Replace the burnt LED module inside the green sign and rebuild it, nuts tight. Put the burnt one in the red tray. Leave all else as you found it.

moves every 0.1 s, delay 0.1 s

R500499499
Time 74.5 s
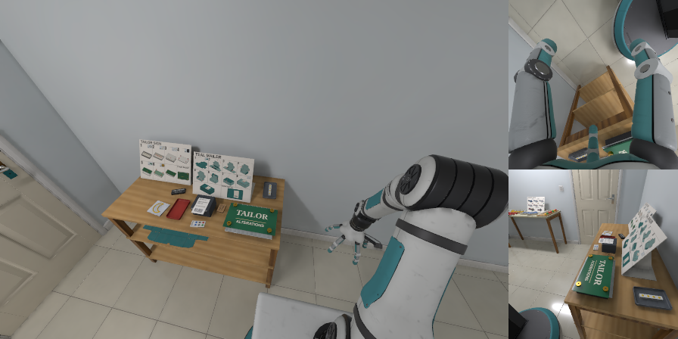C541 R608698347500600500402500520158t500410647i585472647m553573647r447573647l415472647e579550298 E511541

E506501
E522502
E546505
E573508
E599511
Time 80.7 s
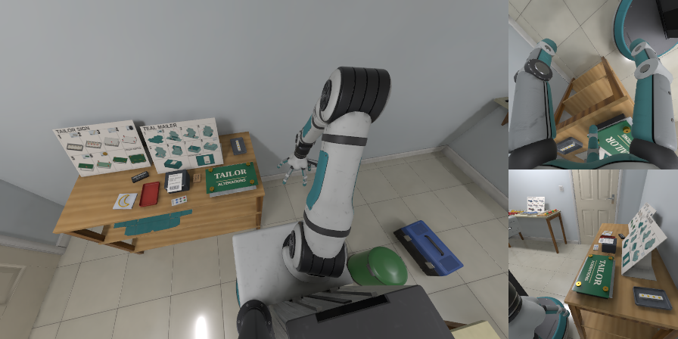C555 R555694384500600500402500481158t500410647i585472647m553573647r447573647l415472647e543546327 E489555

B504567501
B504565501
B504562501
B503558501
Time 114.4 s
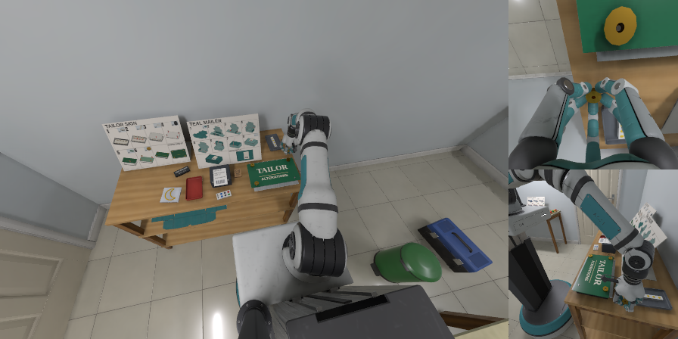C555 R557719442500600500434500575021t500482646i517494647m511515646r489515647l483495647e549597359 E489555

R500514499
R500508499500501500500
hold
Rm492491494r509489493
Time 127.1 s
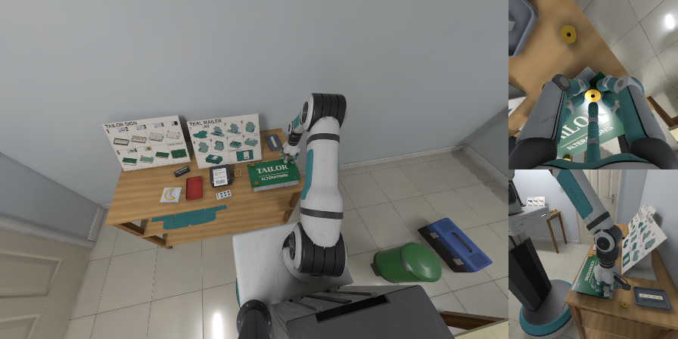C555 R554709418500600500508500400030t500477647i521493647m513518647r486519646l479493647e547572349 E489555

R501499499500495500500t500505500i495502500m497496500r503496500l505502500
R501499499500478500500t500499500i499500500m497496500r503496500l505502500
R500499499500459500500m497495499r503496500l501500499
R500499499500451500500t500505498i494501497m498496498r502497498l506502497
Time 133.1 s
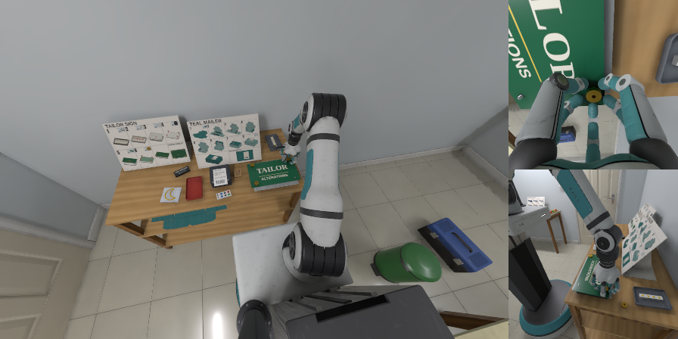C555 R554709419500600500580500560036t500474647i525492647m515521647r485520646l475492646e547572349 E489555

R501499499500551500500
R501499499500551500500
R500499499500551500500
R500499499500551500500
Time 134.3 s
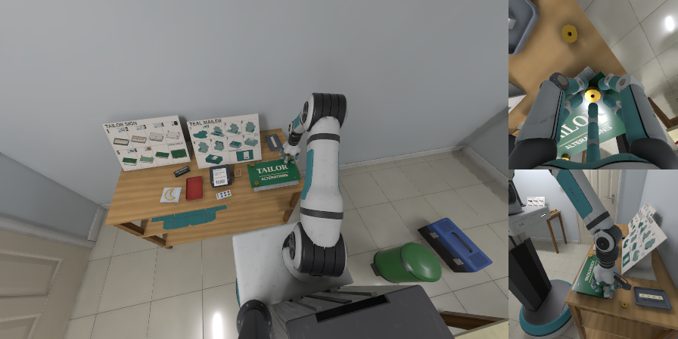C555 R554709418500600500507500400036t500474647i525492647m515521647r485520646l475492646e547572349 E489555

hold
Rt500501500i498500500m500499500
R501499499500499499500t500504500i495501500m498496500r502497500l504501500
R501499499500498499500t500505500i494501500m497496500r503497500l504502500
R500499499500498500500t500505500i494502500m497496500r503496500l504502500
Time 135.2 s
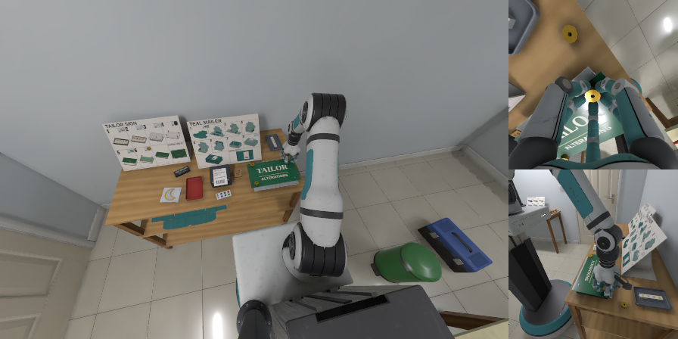C555 R555709419501600500516500401023t500479647i518495648m511515647r489516647l481494647e547572349 E489555

R500499499501451500500t500507497i492502496m497495496r503496497l505503497
R500500499501449500500t500510495i487503493m494491493r506493494l509505494
R500499499500449500500t500510496i485503492m492489493r507491494l511505494
R500499499500449500500t500509496m493489493
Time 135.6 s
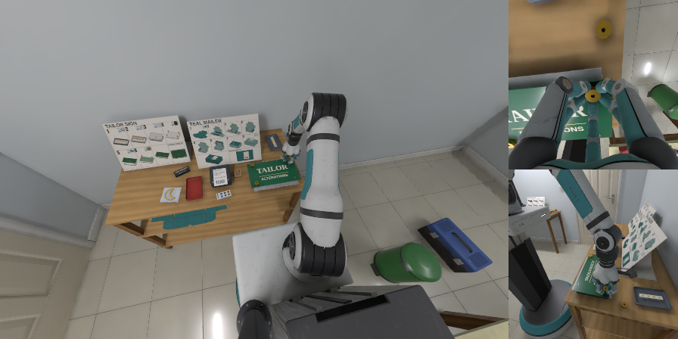C555 R555709419501600501572500430021t500481646i518495647m510514646r489515646l482494646e547571349 E489555

R500499499500449500500
R500498498500449500500i486501493
R500499498500449500500
R500499498499449500500
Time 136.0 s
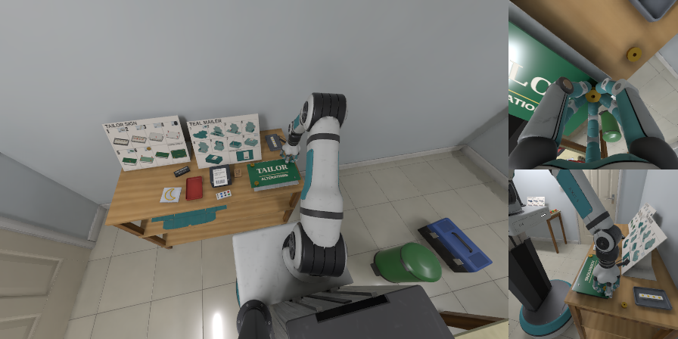C555 R555709419500600501600500509021t500481647i518496647m510514646r489515646l483494646e547571349 E489555

R500498498499449500500
R500499498500449500500
R500499498500449500500
R500498498500448500500
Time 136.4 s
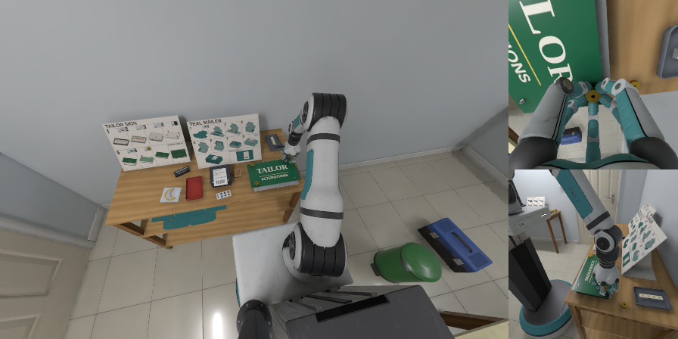C555 R555709419500600501572500569021t500481647i518496647m510514646r489515646l483494646e547572349 E489555

R500499498500447500500i485500492r508491494l510505494
R500499498500447500500
R500498498500447500500
R501498498500447500500
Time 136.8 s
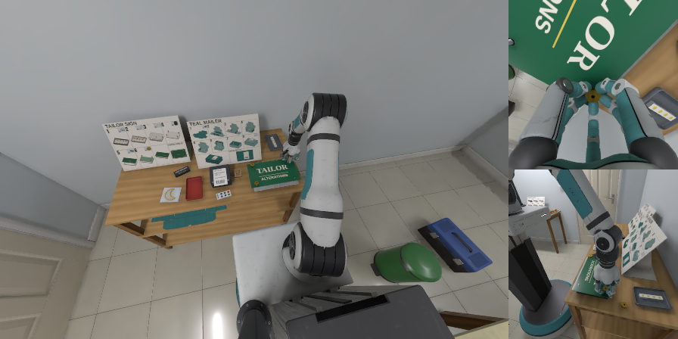C555 R554709419499600500492500600021t500481646i517495646m510515646r490515646l482495646e548572349 E489555

R501498498500446499500
R501498498500446499500
R501498498500447500500
R501499498499447500500
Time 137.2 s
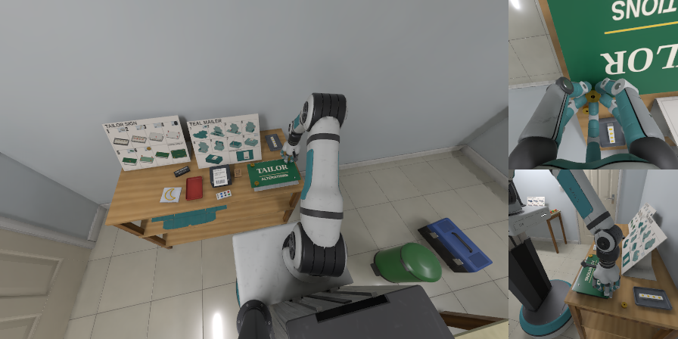C555 R555709419500600500423500563021t500481646i517495646m510514646r490515646l482495646e548572349 E489555

R501498498500446500500
R501498498500446500500
R501498498500447500500
R501498499500447499500
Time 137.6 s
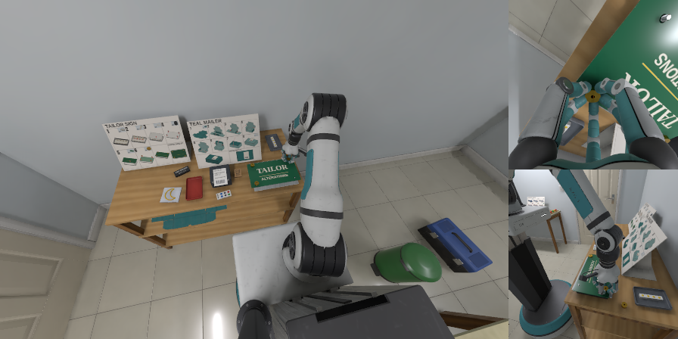C555 R554709418500600499401500488021t500481647i517495646m510514646r490515646l482495646e547572349 E489555

R501498499500447500500i487501494m494489494r507490494
R501498499500446500500
R501498499500446500500
R500498499500450500500
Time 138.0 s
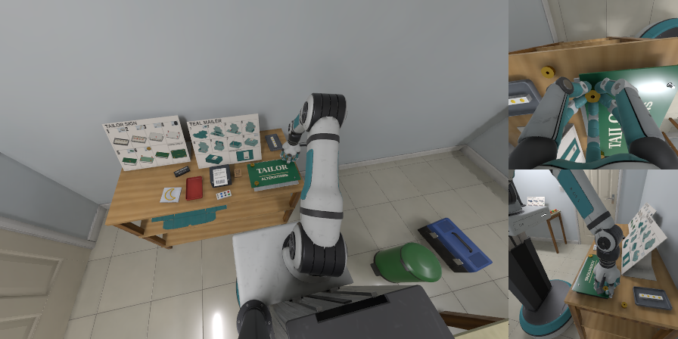C555 R555709418500600499432500427021t500481647i517495647m510514646r489515646l482495646e547572349 E489555

R500499499500469500500
hold
Rt500507496i488501494m495491494r506492495l509503495
Rt500506497i490500495m496492496r505494496l507503496
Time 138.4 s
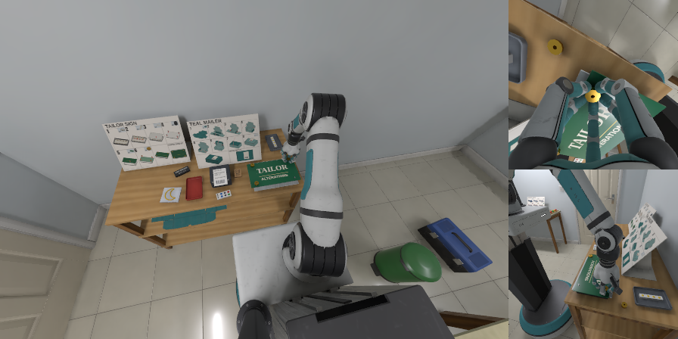C555 R554709419501600500473500404021t500481647i517495647m511514646r490515646l482494646e547572349 E489555

R501498499t500505498i492500497m497494497r503495498l505502498
Rt500502499i497500499m499498499r501498499l502501499
R501499499501501500500t500501500i500501500m500501500r500500499l500501500
Rt500500499i501500500r500501500l500500499
R500499499500505500500t500499500m501500500l499500500
R500499499500523500500i501499500m501500500r500501500
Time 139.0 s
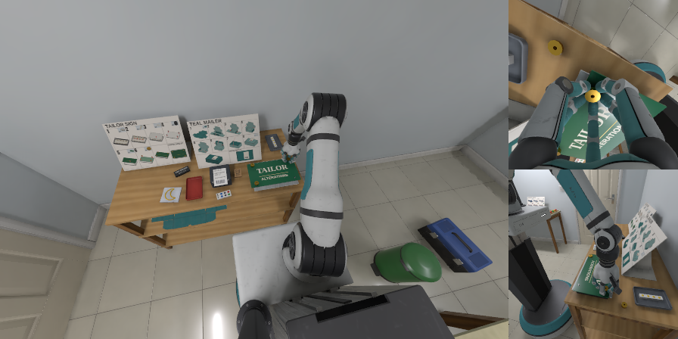C555 R555709419501600500472501404024t500479647i519495647m511515647r488516646l481494647e547571349 E489555

R500499499500542500500t500497500i503499500m502502500r498502500l497499500
R500499499500551500500t500494499i506498499m504506499r496504499l495498499
R500499499500553500500t500496500r497504500l495498500
R501499499500553500500t500498500m502504500l497499500
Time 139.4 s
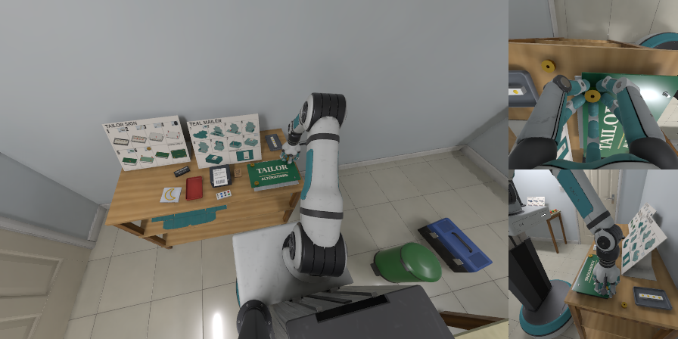C555 R554709419501600500421500439032t500475646i522493647m514518646r486519646l477493646e547572349 E489555

R501499499500553500500
R500499499500553500500
R500499499500553500500
R500499500500553500500
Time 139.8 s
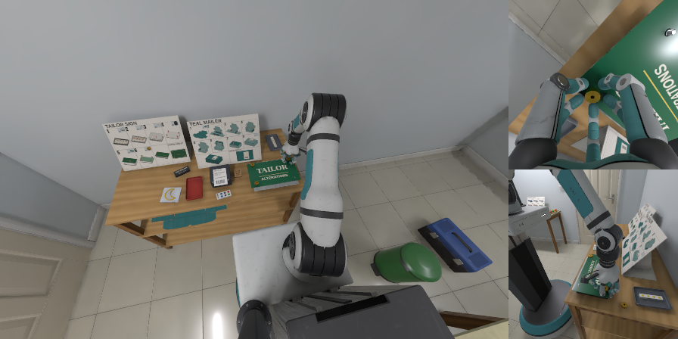C555 R555709418500600499401501514036t500474647i525492646m515521647r485521646l475492646e547572349 E489555

R500499500500552500500
R500499499501552500500
R501499499501553500500
R501499499500543500500
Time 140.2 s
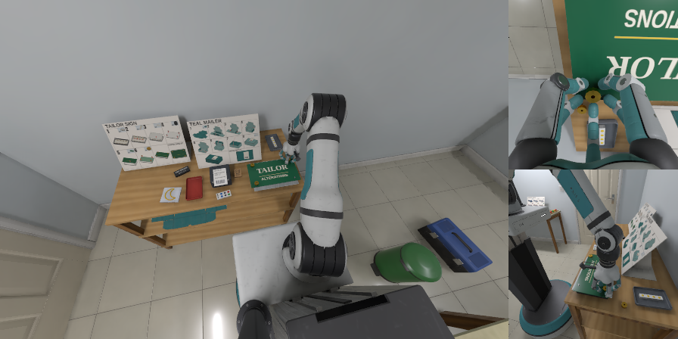C555 R554709419500600499433500574036t500474647i525492646m515521647r485521646l475492646e547572349 E489555

R500499499500522501500
hold
R501499499500500500500
hold
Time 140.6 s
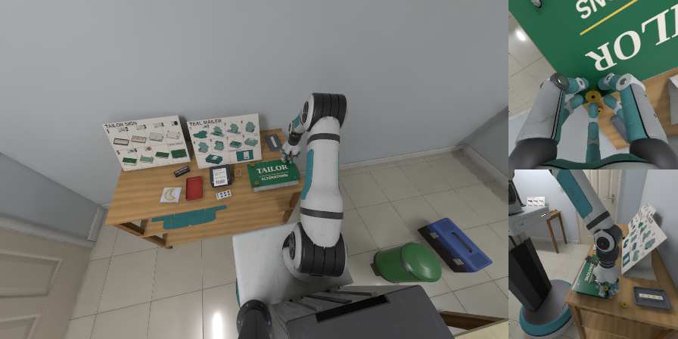C555 R554709419499600500467500594036t500474647i525492646m515521647r485521646l475492646e548572349 E489555

hold
hold
R500499499
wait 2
Rt500504500i497501500m498498500r501498500l502500500
R500499499500499500500t500505500i495501500m497496500r502496500l504501500
R500499499500498500500t500505500m497496500
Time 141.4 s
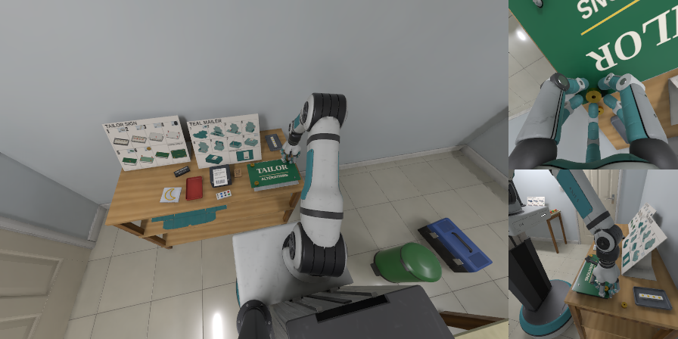C555 R555709419500600500466500594033t500476647i524493647m515520647r486520646l476492646e548572349 E489555

Rt500505500i495501500m497496500r503496500l504501500
R500500499501499500500t500505500i495502500m497496500r503496500l504501500
R500500499501495500500t500505500i495502500m497496500r501500500l504501500
R500499499500477500500t500501500i495502500m500499500r500501500l504502500
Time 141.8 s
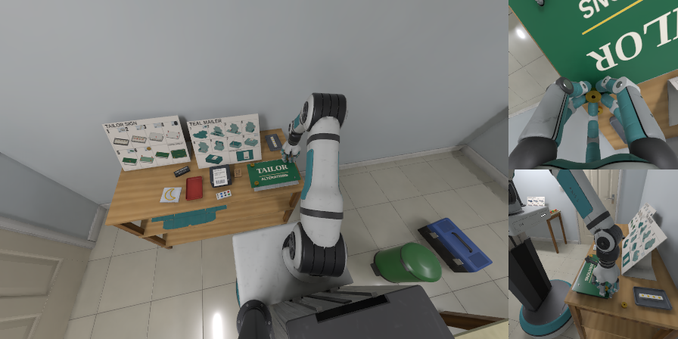C555 R554709419500600500464500593024t500481647i519494647m512516647r488516647l480493646e547572349 E489555

R500499499500458499500t500502499i498500499m499498499r501498499l501500500
R500500499500449500500t500505497i494501496m497493496r505493496l505502497
R500500499500448500500t500509495i490503494m494489494r508490494l509504494
R500499499500448500500t500511495i488504493m493488493r509489493l512506493
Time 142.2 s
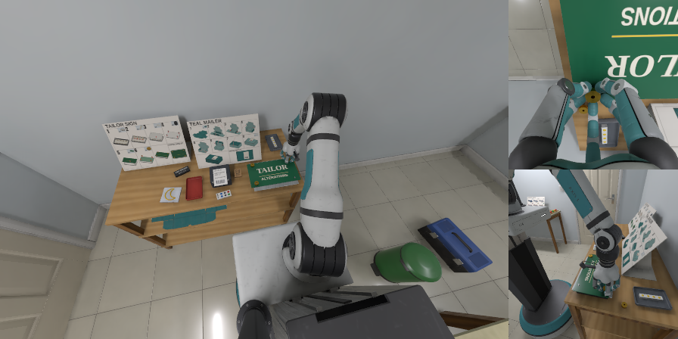C555 R554709419500600500416500555022t500482647i517495646m510516647r488516647l481493647e547572349 E489555

R500499499500447500500t500510495
R500499499500447500500
R500499499500448500500
R499499499500448500500i489503494
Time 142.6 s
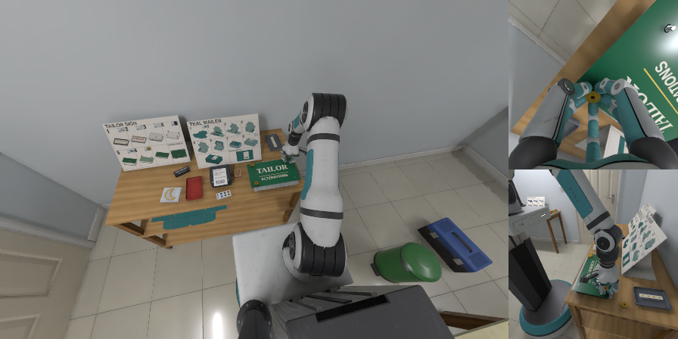C555 R555709419500600500402500479021t500483647i516495646m510515647r488516646l482493646e547572349 E489555

R499499499500447500500
R499499499500447500500
R499499498500448500500
R499496498500459501500i489505494r506489494
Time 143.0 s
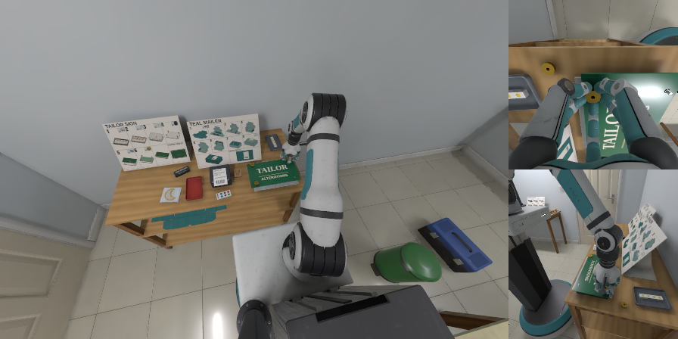C555 R554709419500600500446500416021t500483647i516494646m511515647r489516646l482494646e547572349 E489555

R500490498500482501500
R497485500500504500500
R493484504500518500500t500509496i491504495m493491495r505490495l509505495
R487488509500529500500t500507496i493503496m495492495r504492496l507504496
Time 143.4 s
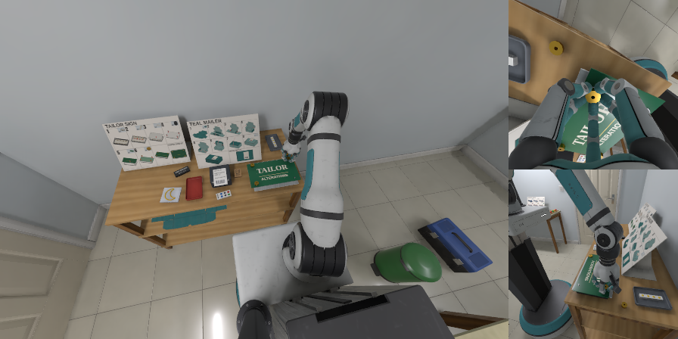C555 R554706419500600500466500406021t500483647i516494646m511515647r489516646l482494646e547570348 E489555

R479494515500538500500t500508496i491504496m494491495r505491495l509504495
R474498520500544500500t500509495i489504494m493489493r506489494l511505494
R473499520500546500500t500510495r507488494
R473499520500547500500
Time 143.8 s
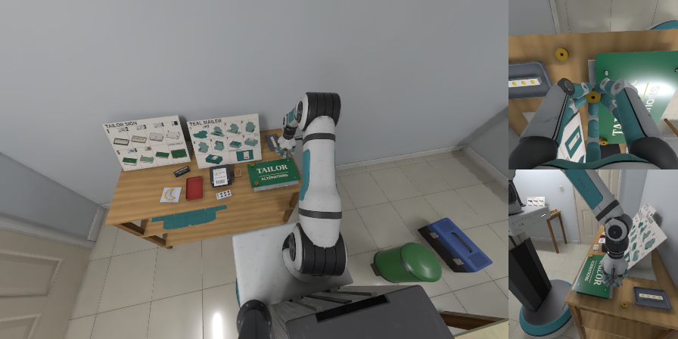C555 R544703426500600500418500443021t500483647i516495646m510515647r488516647l482494646e541573350 E489555

R473499520501547500500r507488493
R474500520501546500500
R477504517500541501500
R483511512500532501500
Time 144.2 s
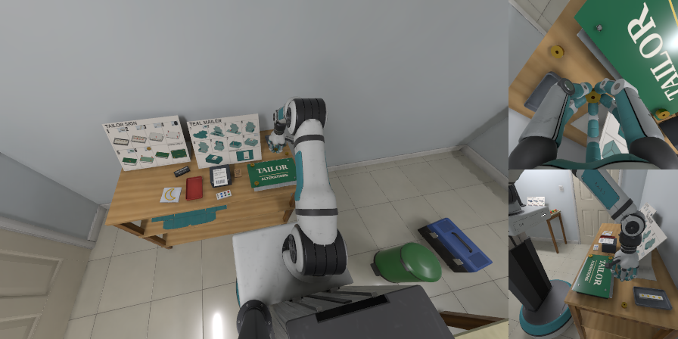C555 R534703434500600500400500501021t500483647i516495646m510515647r488516647l482494646e537578353 E489555

R491516507501520500500
R497519502501510500500
R500520499500505500500t500508496i491503496m494490495r505490495l509505495
R501520499500503500500t500507497i493503497m495492496r504491496l508505496
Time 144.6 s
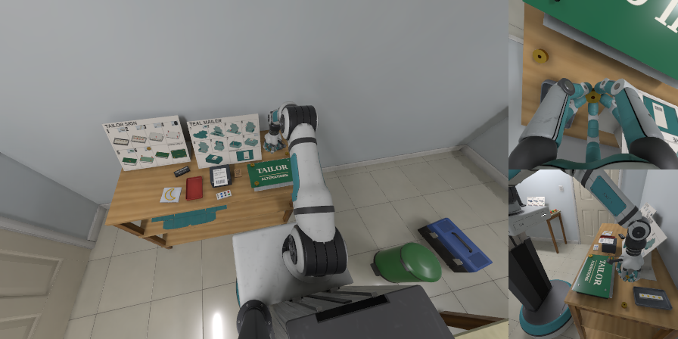C555 R529711438500600500406500535021t500483647i516495646m510515647r488516647l482494646e534588356 E489555

R501520499501502501500
R501519499501503501500i493503496m495491495r505491495
R501517499500503500500
R500513500
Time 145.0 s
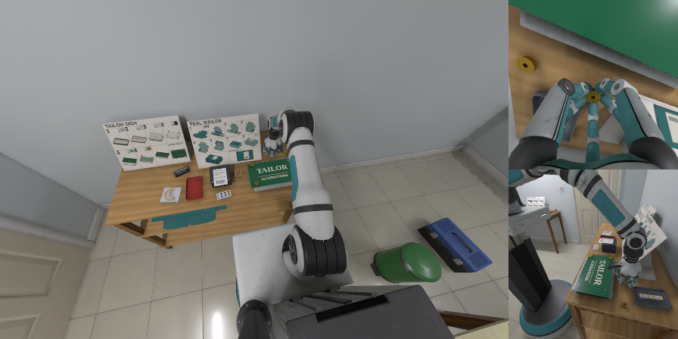C555 R529719438500600500408499538021t500483647i517495647m511516647r488516647l482494646e534592358 E489555

R500507499500501500500
hold
hold
Rt500504498i496501498m497496498r502495498l504502498
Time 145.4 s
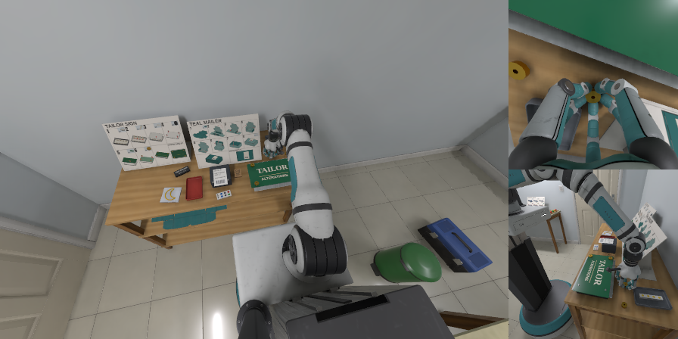C555 R529723438500600500408500540021t500483647i517495646m511515647r488516647l482494646e534596359 E489555

Rt500499500i499500500m500499500r500499500l501500500
Ri501500500m500501500r500501500l499500500
R501498499m501501500r500501500
R501492499500502500500t500499499i501500499r499501499l499500499
R501483499500506500500t500499500i501500500m501501500l499500500
R500469500500510500500t500495500i505498500m503503500r497504500l495499500
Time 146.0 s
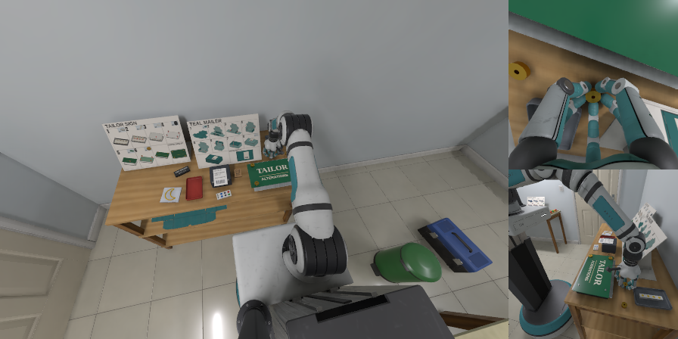C555 R529722438500600500409500541025t500481647i518494647m512517647r487518647l480493647e534595358 E489555

R500459499500514500500t500492500i508497500m504506499r496506500l492498500
R498461496500520500500t500490500i510497500m506508499r494508500l490497500
R495471494500527500500m504506500r496505500
R491484490500537500500t500496500m503503500r498502500l497499500
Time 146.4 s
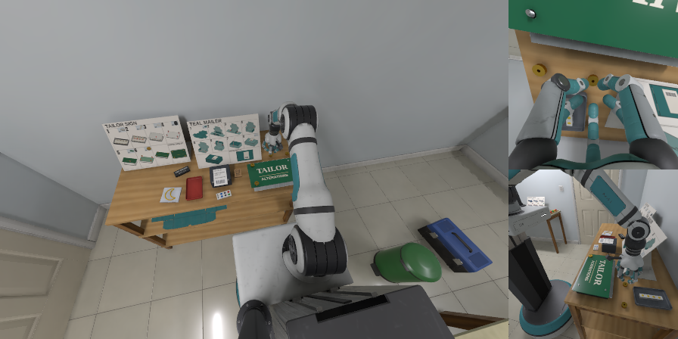C555 R528705437500600500423500564042t500472647i526491646m516523646r483524647l472491646e534581354 E489555

R487493487500545500500i502499500
R486498485500548500500
R486499485500549500500
R486500485499549501500
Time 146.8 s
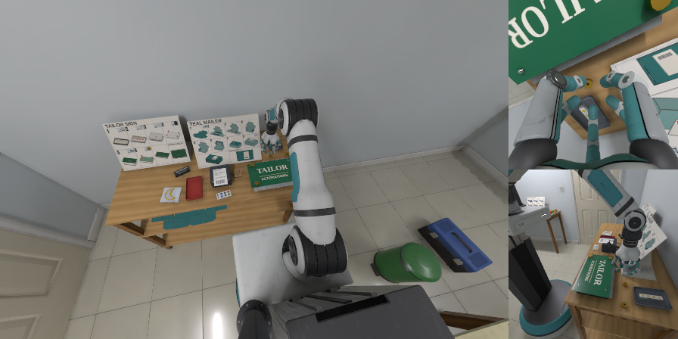C555 R524703433501600501471500596046t500469647i529491647m518525647r482525647l470491646e532577352 E489555

R486499485500549501500
R486499485500549500500
R485499485500549500500
R486499485500549500500
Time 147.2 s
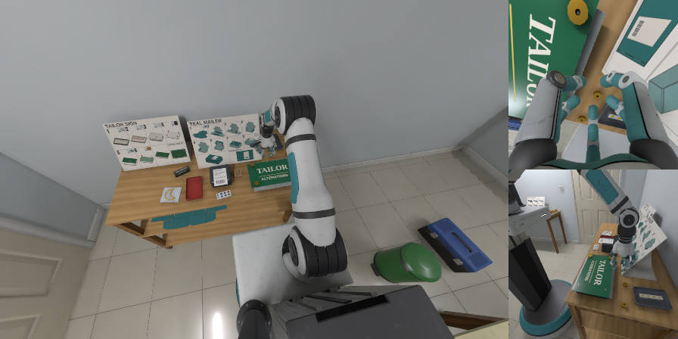C555 R517703427500600500543500590046t500469647i529490647m518525647r481525647l470491646e528573350 E489555

R486499484500549501500
R486499485500549501500
R486499486500549500500
R486500485500549500500
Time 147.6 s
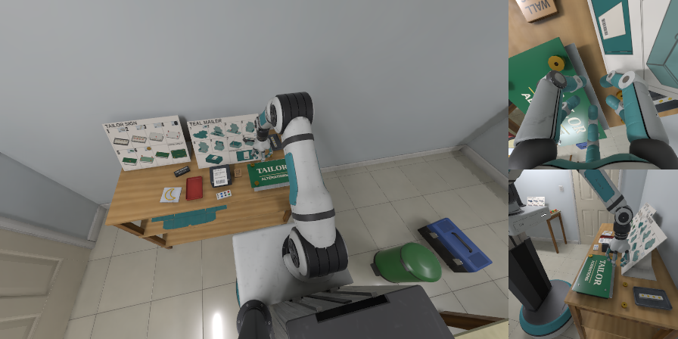C555 R510703420500600500596500529046t500469647i529490647m518525647r481525647l470491646e524569347 E489555

R486500485500549500500
R486499485500549500500
R486499484500549500500
R487499485500549501500
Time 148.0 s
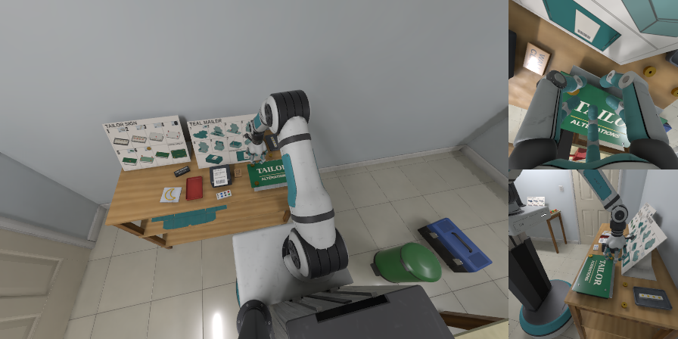C555 R503703414501600500590499457046t500469647i529490647m518525647r481525647l470491646e520567344 E489555

R488499487500545501500
R490499489500537500500
R493499492500525500500
R498499496500511500500
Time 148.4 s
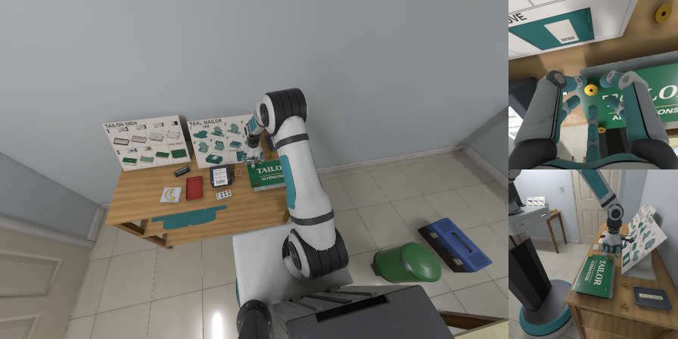C555 R498703408500600500550500413046t500469647i529490647m518525647r481525647l470491646e518565342 E489555

hold
hold
R501499499
hold
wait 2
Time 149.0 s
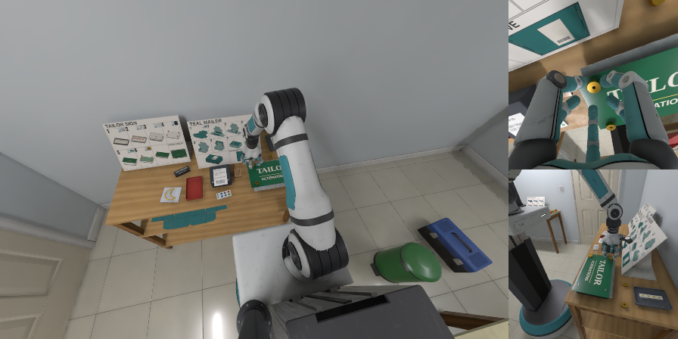C555 R498703408500600500545500411046t500469647i529490647m518525647r481525647l470491646e518565342 E489555

hold
hold
hold
R502499500
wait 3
R501502499t500504500i497501500m498498500r502497500l503501500
R501505499500499500500t500506500i495502500m497496500r504496500l505501500
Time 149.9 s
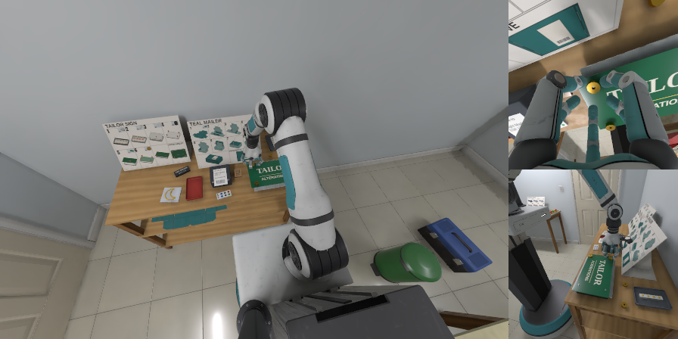C555 R498703408500600500545500411046t500469647i529490647m518525647r482525647l470491646e518565342 E489555

R502507499t500506500r504496500
R502507499500498501500t500506500i495502500m497496500r504495500l505501500
R502506500t500506500i495502500m497496500r503495500l505502500
R502506500501499500500t500506500i495501500m497496500r503495500l505502500
